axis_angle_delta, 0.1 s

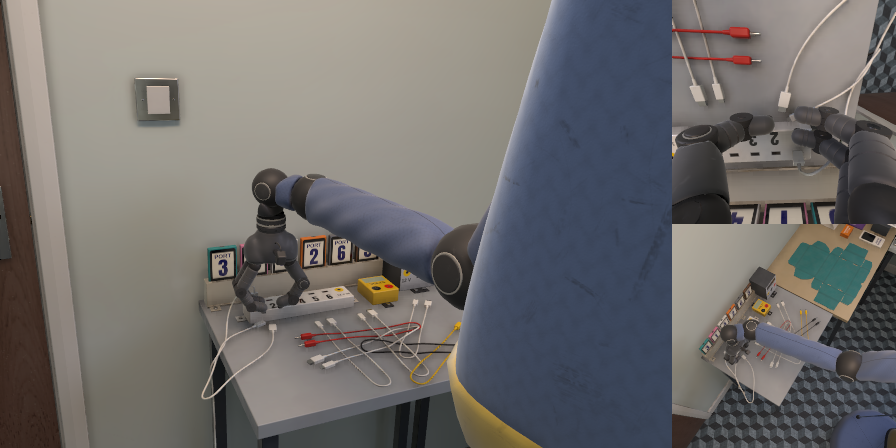R 922 -334 46, 0 0 -100, 45 89 0, 21, tips 0 -23 158, 15 21 160, -15 21 160. Base. Camera 47 349 602, 67 -67 -31, -70 -72 4

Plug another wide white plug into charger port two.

position: -1.6 1.0 -1.2; rotation: 0.01 0.01 -1.00 5.0; gripper: 2.1; thumb: 0.0 0.1 0.0; index: 0.0 0.0 0.0; middle: 0.0 0.1 0.0
base: 0.0 0.0 0.0
